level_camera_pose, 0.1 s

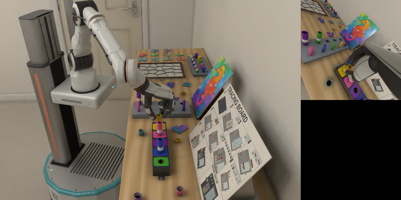R 21 659 967, 4 100 3, 86 -4 51, 29, tips 21 42 176, 33 91 178, 9 92 178, -14 59 91, -30 56 84. Base. Camera 766, -1 52 86, 100 2 0
R505665492504600503586496551029t500500500i500500500m500500500r500500500l500500500 B500500500

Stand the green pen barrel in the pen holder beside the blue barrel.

R505660493503600502586496551029t500499500r500499501l500499501
